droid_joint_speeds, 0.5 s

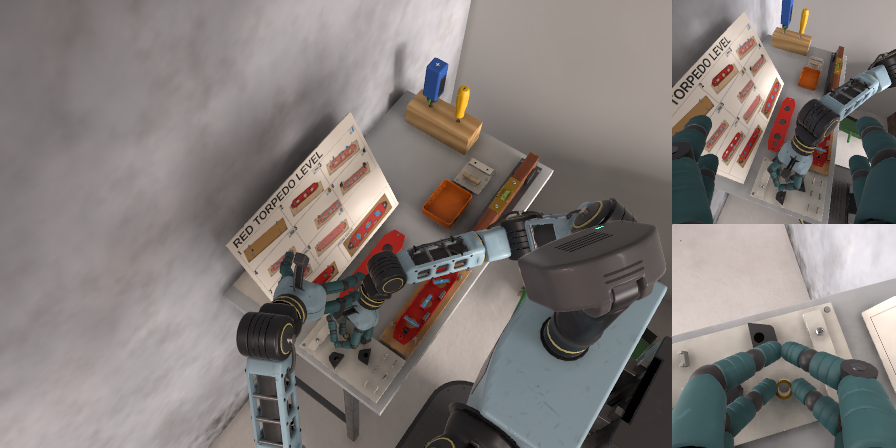R joints 24 17 -56 97 41 -65 69, 414 67 842, 14 53 -83, 96 -26 0, 0, tips 19 -8 128, 19 5 127, -19 14 130, -19 -13 130. L joints 40 37 -16 122 -91 91 -102, 435 83 1181, 17 -76 -63, -96 -28 9, 112, tips 19 66 131, 19 -66 131, -19 -66 131, -19 66 131. Torso joints 768. Base. Camera 114 412 2204, 31 -37 -88, -80 -60 -3

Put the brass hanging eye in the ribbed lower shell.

[-0.16, 0.46, 0.07, 0.59, 0.23, -0.13, -0.15, 0.91, 0.000, -0.013, 0.007, 0.000, 0.021, 0.010, 0.000, 0.023, 0.011, 0.000, -0.023, 0.011, 0.00, 0.00, 0.00, 0.00, 0.00, 0.00, 0.00, 0.00, 0.000, 0.000, 0.000, 0.000, 0.000, 0.000, 0.000, 0.000, 0.000, 0.000, 0.000, 0.000, 0.000, 0.000, 0.000, 0.000]
